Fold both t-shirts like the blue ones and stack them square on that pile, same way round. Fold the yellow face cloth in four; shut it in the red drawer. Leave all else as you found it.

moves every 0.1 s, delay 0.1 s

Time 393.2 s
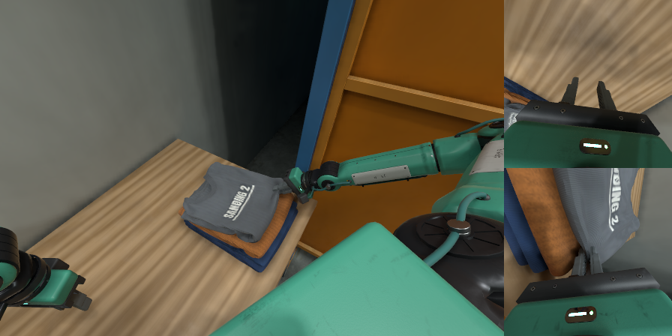C546 R522662379430567527438425525009e628569332 L411628280501600500400501502037e349540219 E468546

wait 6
R500498498
R501497497501501500500
R501496496
R501495495500502499500
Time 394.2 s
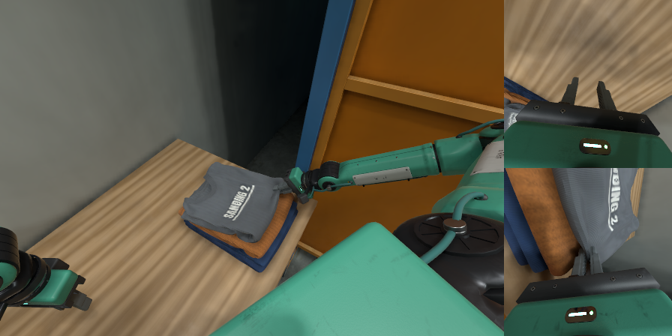C546 R523661378431566528438425525009e628569331 L411628280501600500400501502037e349540219 E468546

R502494494500503499500
R503495493500503500500
R503497491500503500500
R504498491501504500500
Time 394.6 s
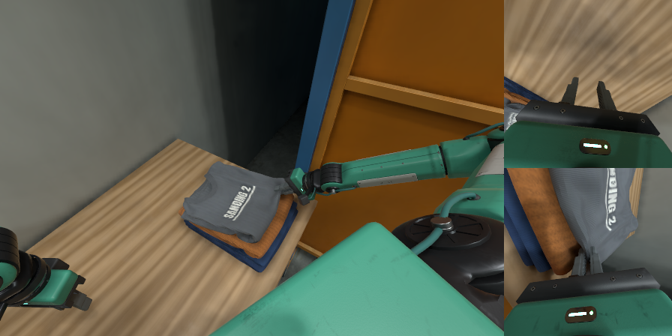C546 R524659376433567531439426528009e631569328 L411628280501600500400501502037e349540219 E468546

R505498489500504500500
R505498489500503500500
R503498490500503500500
R503499492e503502495
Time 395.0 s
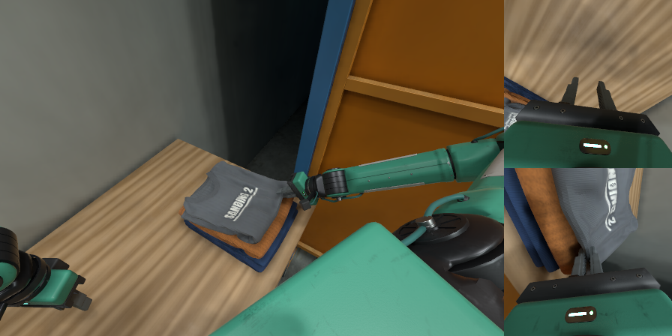C546 R526659372434567534440426531009e632568326 L411628280501600500400501502037e349540219 E468546

R503499493500502500500e503505494
R505500493500502500500e506503492
R504499493500502500500e505505492
R503499492e505507491
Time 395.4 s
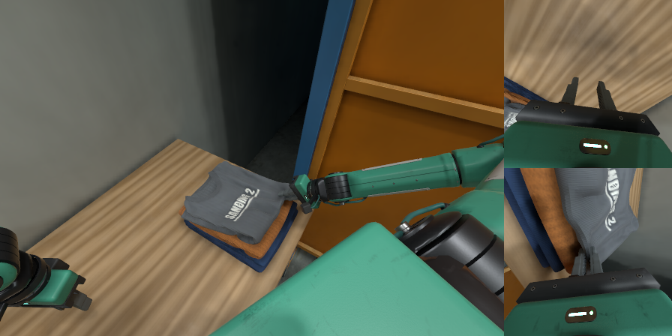C546 R527659369435567536441426532009e634569323 L411628280501600500400501502037e349540219 E468546

R503499492501502500500e506507490
R506499493e506506489
R506499495500502500500
R504499496
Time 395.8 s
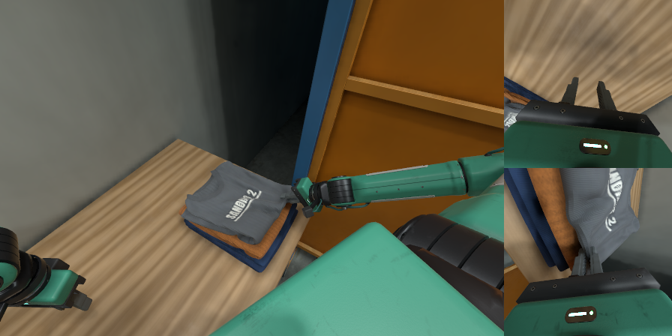C546 R528659367436567537442426533009e636572320 L411628280501600500400501502037e349540219 E468546

hold
R501498498
hold
hold
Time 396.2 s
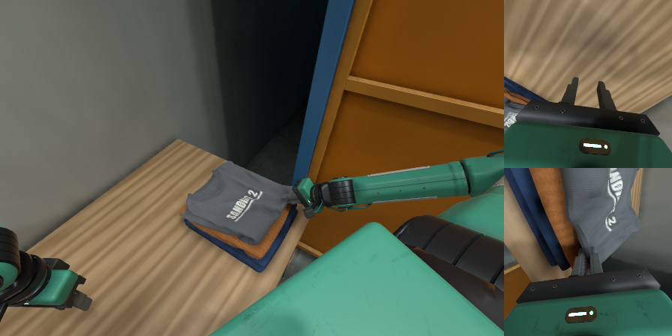C546 R529659367436567538442426534009e637571319 L411629280501600500400501502037e349540220 E468546

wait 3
L501500500501500500500
L503500501
L506499503501502501500
L509499505502503501500
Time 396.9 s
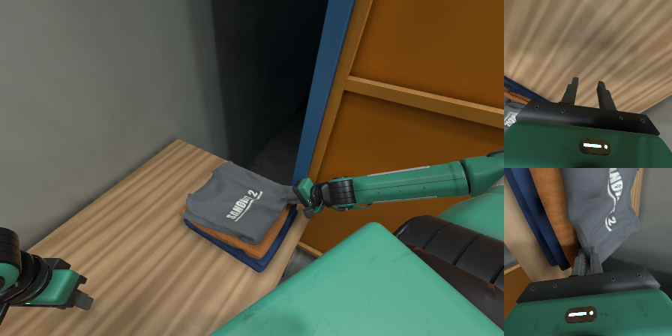C546 R529659367436567538442426533009e637571319 L412629280501600501400501502037e349540222 E468546

L512499507503503501500e505496517
L514499509503504501503
L517499511504506502500
L520499512504507502500
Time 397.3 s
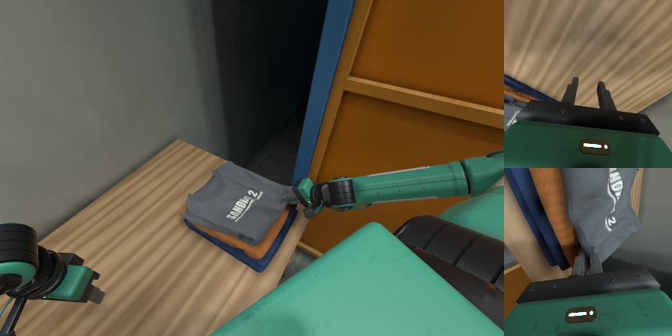C546 R529659367436567538442426534009e637572319 L418629285498600505400498508040e352539230 E468546

L524499514505508502500
L527499517506509502500e516497535
L530499518507510503500
L532498519507510503504
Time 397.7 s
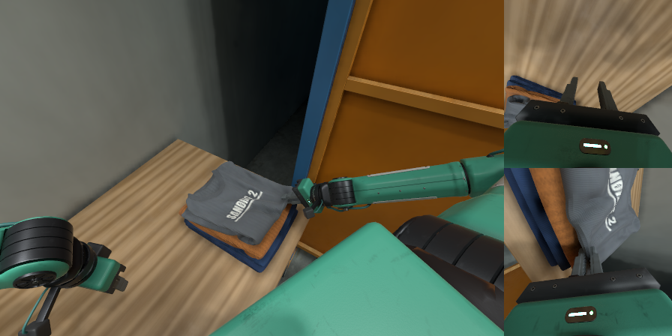C546 R529659367436567538442426533009e637571319 L429628292496599513402493521040e358537245 E468546

L534499519507511503500
L534499519507511503500
L534499518508511503500e526499536
L534499517508511503500e527498534
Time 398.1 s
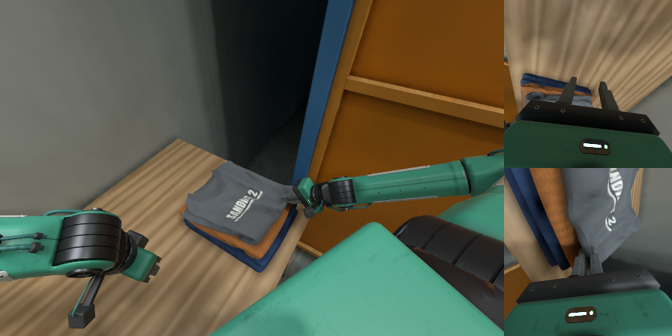C546 R528659367436567538442426533009e637571319 L444628301493597524408485535044e369537262 E468546

L534499516507512503500e529501532
L534500516508511503503e529503530
L536501516509508505500e536504534
L538503515509505506500e543506536
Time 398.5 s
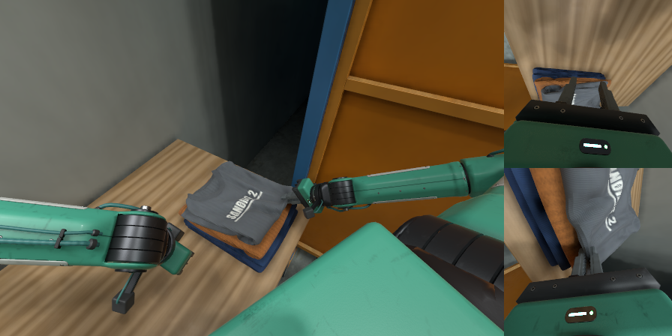C546 R528659367436567538442426534009e637571319 L459628309493593536416475548047e383538277 E468546

L541506513509503506500e549509536
L542509513510502506500e553512534
L544512512511503506500e559514532
L544514511510503506500
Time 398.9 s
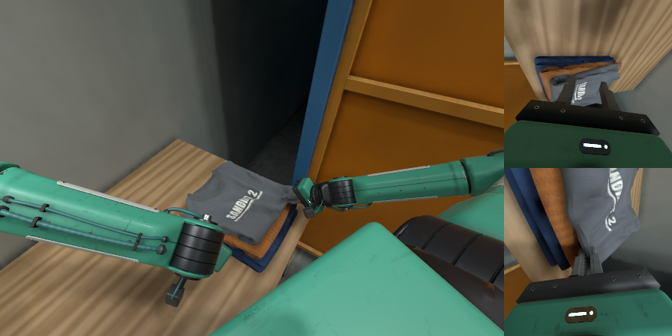C546 R528658367436567538442426533009e636571319 L475631315486587547421462547047e400541289 E468546

L542516511510503507500e553530521
Re498498503 L540517510510502507500e542547515
L535516510510502506500e534553509
L530516510510503506500e531549504
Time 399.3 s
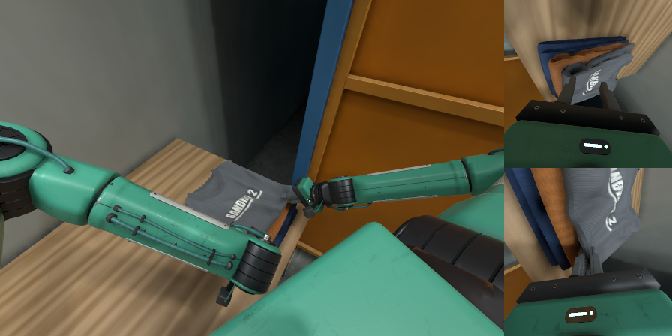C546 R528658366436567538442426534009e636570319 L493638321480577560428447544047e422554299 E468546

L522516509510503506500e524540501
L515515508510503506500e519532499
L508514509506502504500e509531496
L502514509503500503500e500528495
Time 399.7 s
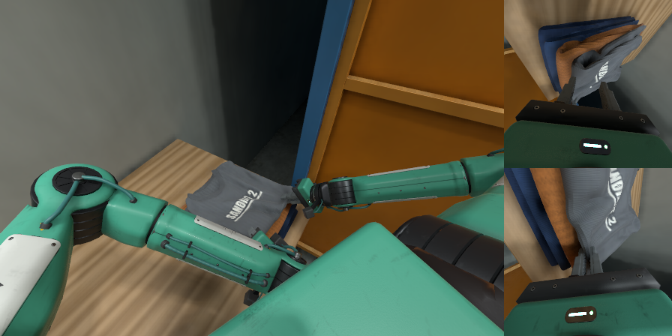C546 R528658366436567538442426533009e636571319 L504646326475565572435434538047e434573300 E468546

L498513509e495526494
L496512509501500501500e492524493
L496511509501500501500e493519494
L497509507e496514495
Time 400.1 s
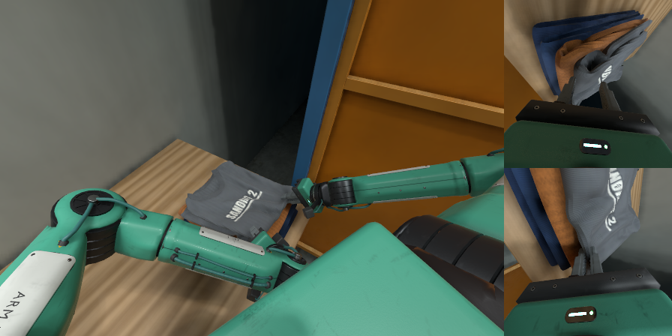C546 R528659366436567538442426534009e636571319 L504652330473563573437431536047e433585297 E468546

L497507506e495513495
L497505506e495513495
L498504505e496511496
L498503504e497510496
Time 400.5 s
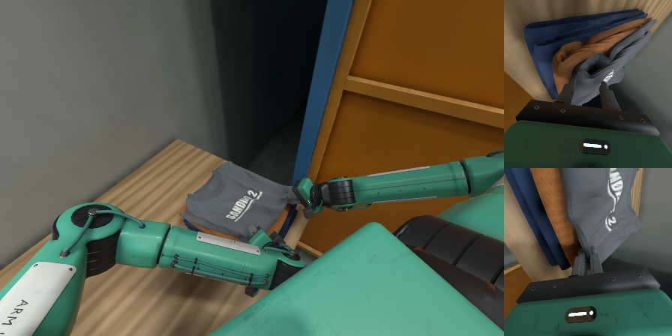C546 R528659366436567538442426534009e636571319 L503656334473562573438431536047e430592294 E468546

L498503503e496511495
L498502502e496510495
L499501501e497509496
L499500501e497509496
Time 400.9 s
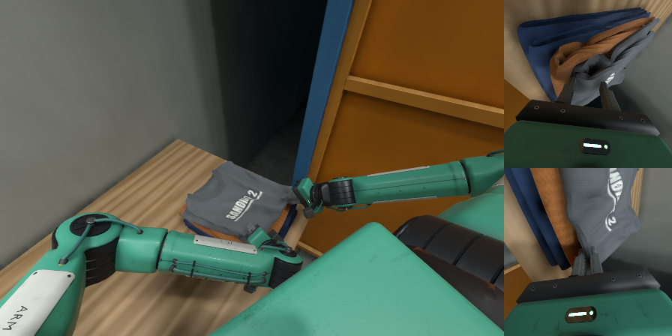C546 R528659366436567538442426534009e636571318 L502658336473562573438431536047e429596292 E468546

Le497510495
L499499500e498510495
Le499506497
hold
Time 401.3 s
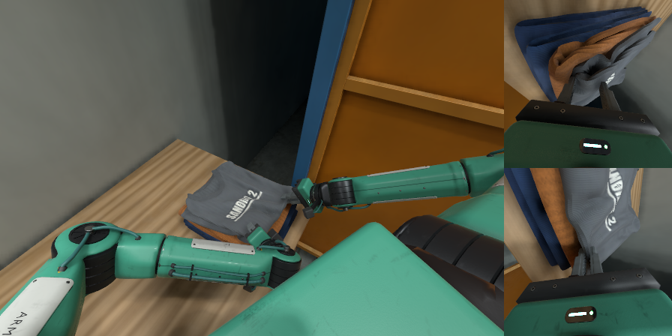C546 R528659366436567538442426534009e636571319 L502658337473562573438431536047e427600291 E468546

hold
hold
L500499499501500500491
hold
L499500499
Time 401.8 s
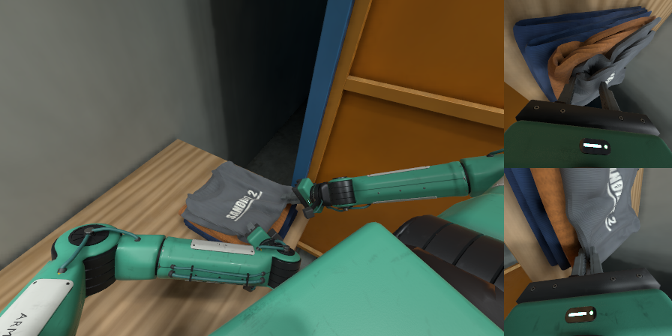C546 R528659366436567538442426534009e636571318 L502658337473562574438430536038e427600290 E468546

hold
L500500499500500500490
hold
L500499499
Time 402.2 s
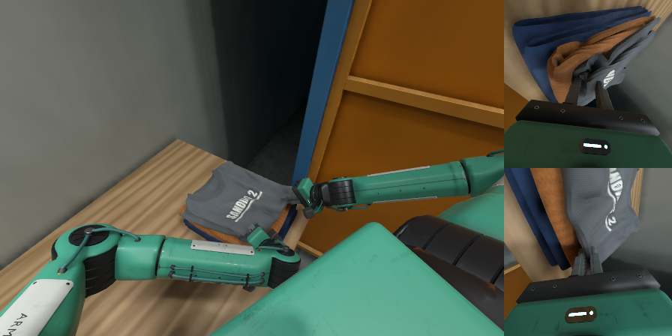C546 R528659366436567538442426534009e636571318 L501658337473562574438430536028e427600290 E468546

hold
L499499499500500500490
hold
hold
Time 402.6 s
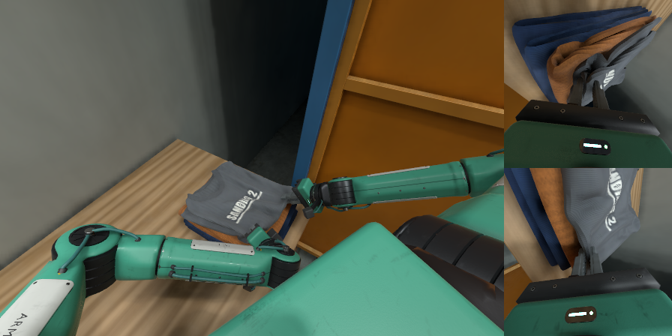C546 R528659366436567538442426534009e636571318 L501658337473562574438430536019e427600290 E468546

hold
L500500499500500500491
hold
hold
L499499499
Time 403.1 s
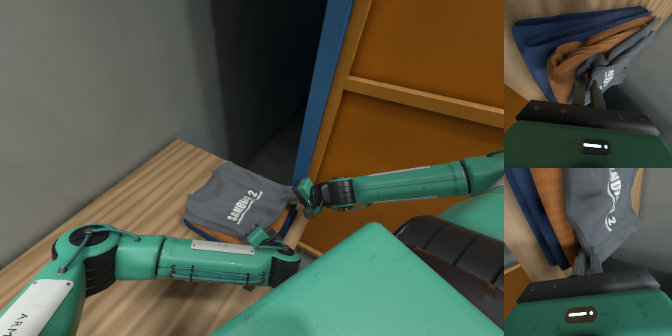C546 R528659366436567538442426534009e636571318 L501659337473562574438430536011e427600290 E468546

L499499500500500500495
L499499500500500500495
L500500499
hold
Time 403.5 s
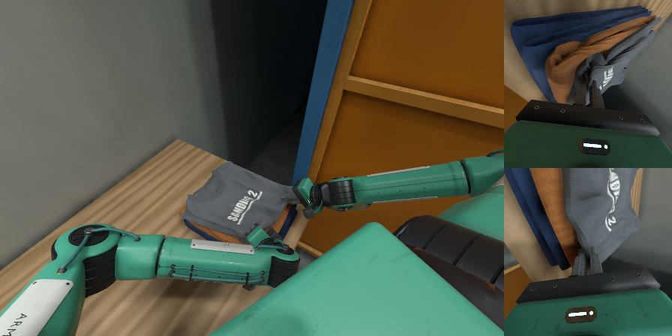C546 R528659366436567538442426534009e636571318 L501659337473562573438430536008e427600290 E468546

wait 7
L500498498
R500499498e502503497
Re503505495 L500497496
R501499497 L501496494
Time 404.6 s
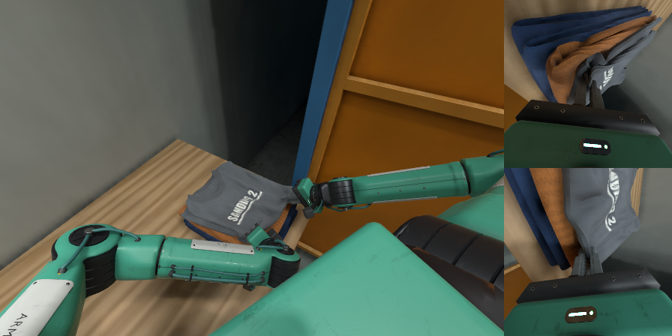C546 R528659366436567538442426533009e637572317 L501658337473562573438430536008e427600290 E468546

L502496493
R500499497 L502497492
R500499496e502505495 L502498491
L502498491
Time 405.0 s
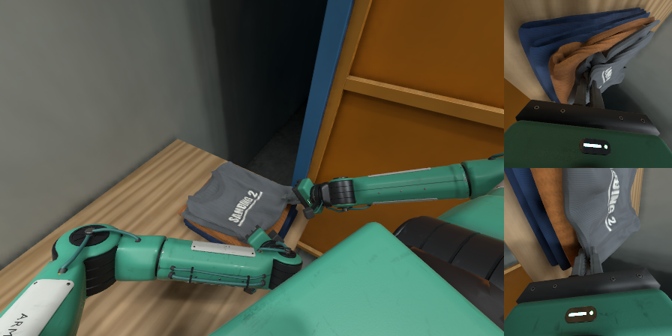C546 R528659366436567538442426533009e637573317 L502657335473562573438430536007e428600290 E468546

R501499497 L503498489
R501499497e502505495 L502499488
R500499496e502507494 L502499488
R500500496 L502498489
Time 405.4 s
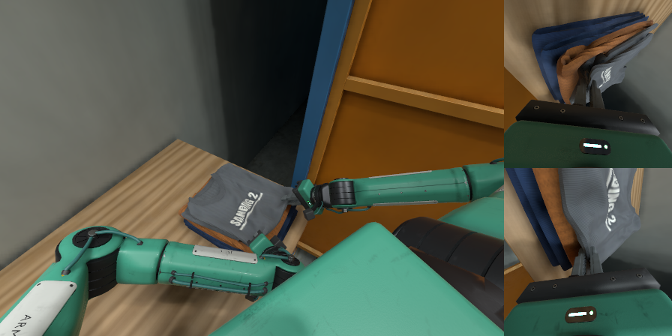C546 R528659365436567538442426534009e638576314 L503657330473562574438430536007e428602290 E468546

L502498491
R500499498 L501499494
hold
hold
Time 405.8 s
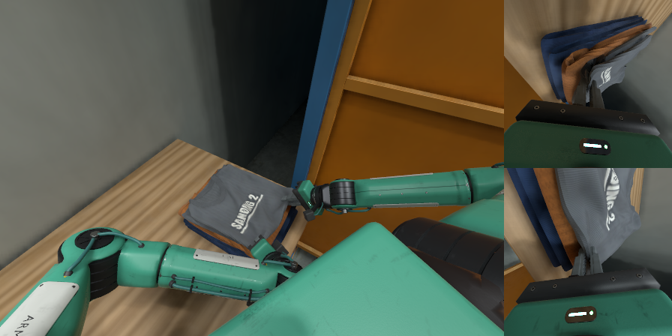C546 R528659365436567538442426533009e638576314 L504657328473562574438430536007e429602290 E468546

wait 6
R500499498500500500504
hold
R500498499500500500509e501503497 L499499498500500500505
hold
R500499498500500500510 L500499498500500500505
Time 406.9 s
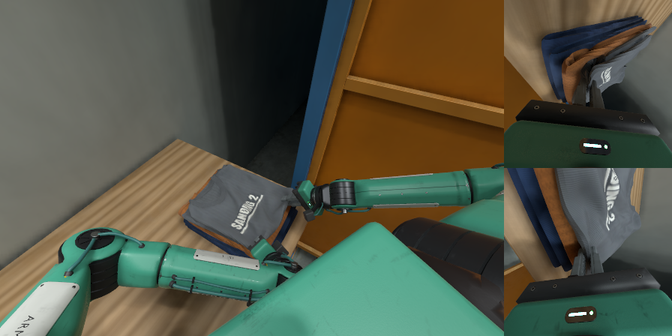C546 R528659365436567538442426534011e638577313 L504657327473562573438430536013e429602290 E468546

R500499498501500500507
R500498499501501500507e502505495 L500499499500500499509
Re501505496
R500498498500500500500e501503497
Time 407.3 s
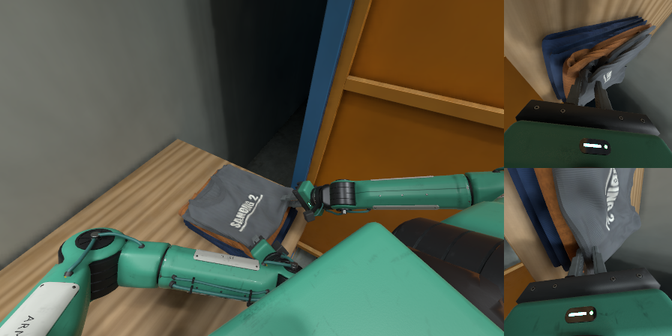C546 R528659365436567538442426533018e639579311 L504657327473562573438431536027e429602290 E468546

Re500501499
R500499499500500500505 L499499499500500500506
R500498499e500500500
Re501502498 L500499499
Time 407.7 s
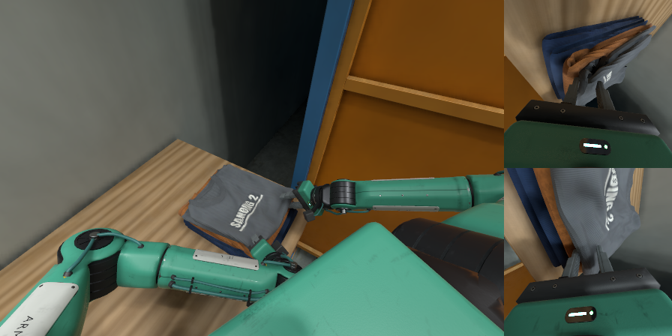C546 R528659365436567538442426534033e639580311 L504657327473563573437431536033e428602290 E468546

R501497497e501501497 L501497497
R503495497500500500503e502498496 L501496496500500499503
R505493496e503495495 L502495494
R506492495e504494494 L502493493499501499500
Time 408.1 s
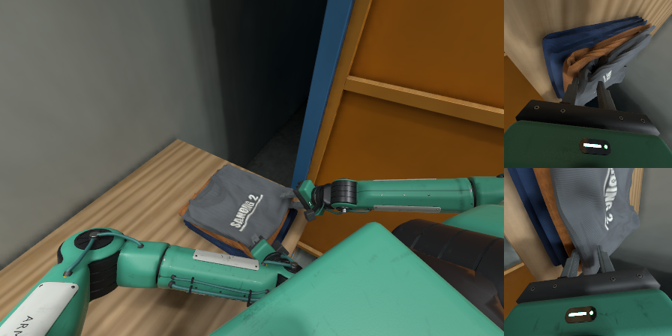C546 R529658364436567538442426534036e640580309 L504656327474563573437431536036e428602290 E468546

R506491494e505493493 L502491492499501498500
R506490495500500499500e504491495 L500491493498500498500
R506489497499500497500e503488499 L499490495497499497500
R505489497497500496500e502487502 L497488497495498495500
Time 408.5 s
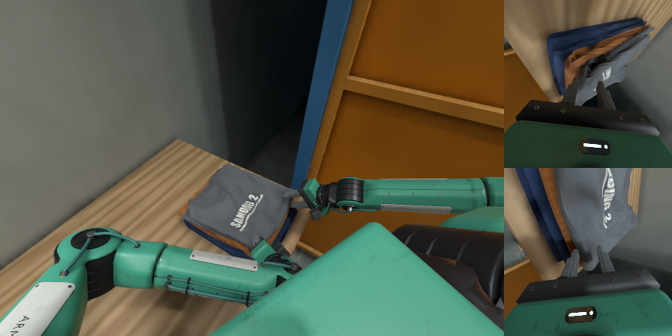C546 R532654363437568538441427534036e642576305 L505652324476566572435434539036e427602290 E468546

R504488497497500495500e501488503 L495486497494498495500
R504487498497500494500e501492501 L495484497494498495500
R504487498497500494500 L495485497494498495500
R504488498496501495500 L492486497494498495500e486496498
